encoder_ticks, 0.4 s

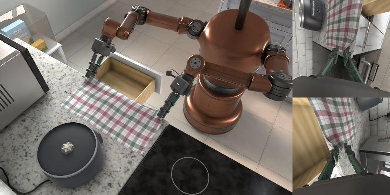R joints 74 93 -34 97 77 -62 -60, 833 -522 957, 77 0 -64, 64 -1 77, 23. L joints 124 41 -80 97 60 -74 -11, 832 -77 957, 75 -16 -64, -63 13 -77, 18. Torso joints 115. Camera 1342 189 1817, -50 -35 -79, -56 83 -1
2895,3104,1655,3152,2920,1342,1367,23,3457,2519,1138,3155,2733,1208,1918,18,115

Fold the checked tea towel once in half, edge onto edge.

2923,3136,1649,3168,2951,1326,1366,45,3480,2528,1155,3173,2758,1182,1917,45,114
